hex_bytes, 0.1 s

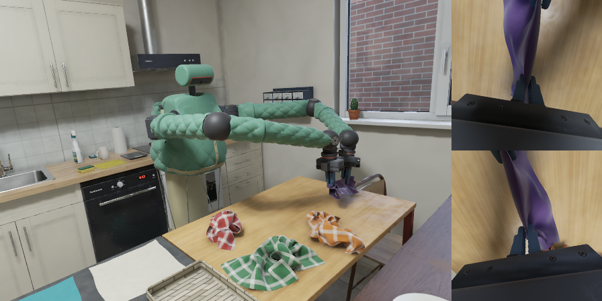R 434 483 1215, 4 100 -3, 63 -4 -78, 7. L 533 504 1298, -17 95 -27, -59 12 80, 8. Base. Camera 707, -2 23 97, 100 8 0

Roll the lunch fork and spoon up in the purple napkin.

80D8A881477980980BF3B7DE74981A86E7F5831F63800800800
